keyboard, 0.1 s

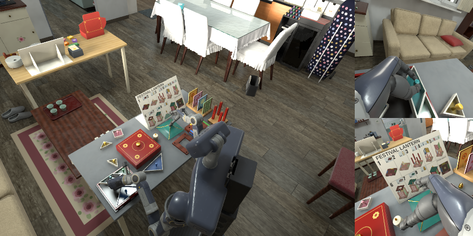R 9 1109 1038, -77 64 -1, -1 1 100, 96, tips 15 -12 123, 21 106 124, 4 106 125, -13 107 122, -28 104 102. L -354 1248 640, -48 64 60, 77 -2 64, 3, tips 15 -34 124, 16 -58 125, 6 -45 63, -10 -43 56, -22 -42 51. Base. Camera 1315, 4 73 69, 100 -5 0

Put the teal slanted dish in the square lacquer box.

L> a1 f5 x3
